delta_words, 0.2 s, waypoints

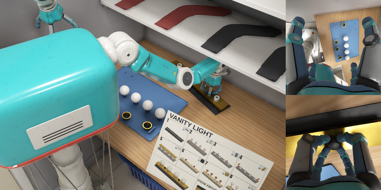R 373 1111 1053, 0 100 -2, -34 -2 -94, 24, tips 0 -18 121, 19 0 123, 0 20 123, -18 0 122. L -311 647 942, 0 93 37, 4 -37 93, 126, tips 0 73 123, 73 0 123, 0 -73 123, -73 0 123. Base. Camera 1157, 1 73 68, 100 -2 0

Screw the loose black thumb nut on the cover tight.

R right 0 tipaway 0 open 1t500499500i501500500m500501500r500500500 L right 0 tipaway 0 B500500500
